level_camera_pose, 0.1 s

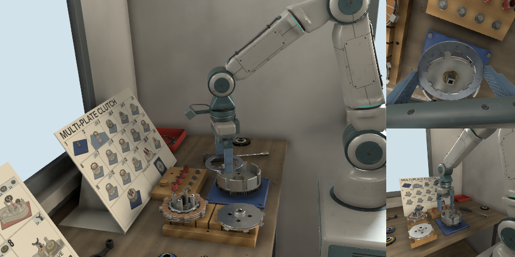R 60 472 996, 1 100 1, -14 -1 99, 107. Base. Camera 1402, -2 35 94, 100 6 0
R515618499501600501486499599107 B500500500

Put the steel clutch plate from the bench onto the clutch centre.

R505617486500600500486500599102
